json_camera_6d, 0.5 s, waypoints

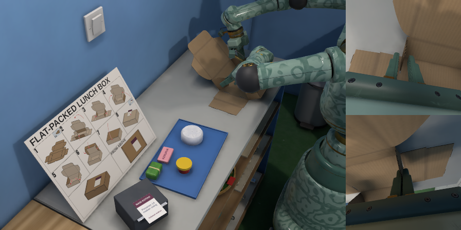R 316 -248 1725, 31 83 46, 51 -55 66, 1. L 217 -137 1596, -56 38 73, 50 -55 67, 20. Base. Camera 971, 0 -77 -64
{"right": {"position": [0.316, -0.248, 1.725], "rotation": [-0.807, -0.028, 0.590, 0.505, -0.551, 0.664], "gripper": 0.001}, "left": {"position": [0.217, -0.137, 1.596], "rotation": [-0.657, -0.744, -0.122, 0.500, -0.551, 0.668], "gripper": 0.020}, "base": [0.000, 0.000, 0.000]}

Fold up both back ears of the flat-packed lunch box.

{"right": {"position": [0.322, -0.243, 1.726], "rotation": [-0.836, -0.143, 0.530, 0.512, -0.549, 0.661], "gripper": 0.000}, "left": {"position": [0.237, -0.154, 1.569], "rotation": [-0.660, -0.741, -0.123, 0.497, -0.553, 0.668], "gripper": 0.040}, "base": [0.000, -0.001, 0.000]}
